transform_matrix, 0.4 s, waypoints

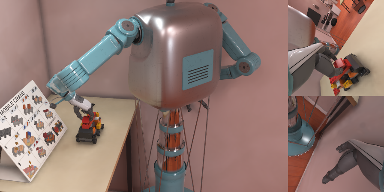R 93 -275 -11, -28 -30 -91, 87 33 -38, 96, tips 15 -12 123, 21 106 124, 4 106 125. L 164 385 123, 22 -22 -95, 71 70 0, 15, tips 15 -26 124, 15 -67 125, 7 -45 63. Base. Camera -1194 1030 982, 72 -52 -45, -59 -81 -1
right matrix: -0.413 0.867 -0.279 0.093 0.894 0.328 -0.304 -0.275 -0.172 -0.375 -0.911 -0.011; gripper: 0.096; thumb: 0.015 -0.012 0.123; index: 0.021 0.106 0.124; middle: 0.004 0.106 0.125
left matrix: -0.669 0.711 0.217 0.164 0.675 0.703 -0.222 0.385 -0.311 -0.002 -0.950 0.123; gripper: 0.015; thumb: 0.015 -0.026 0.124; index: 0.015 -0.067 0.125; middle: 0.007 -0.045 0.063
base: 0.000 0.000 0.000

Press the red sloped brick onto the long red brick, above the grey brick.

right matrix: -0.413 0.867 -0.280 0.093 0.894 0.329 -0.304 -0.275 -0.171 -0.376 -0.911 -0.011
left matrix: -0.675 0.704 0.220 0.164 0.665 0.710 -0.230 0.386 -0.318 -0.009 -0.948 0.121; gripper: 0.000; thumb: 0.016 -0.043 0.119; index: 0.017 -0.050 0.120
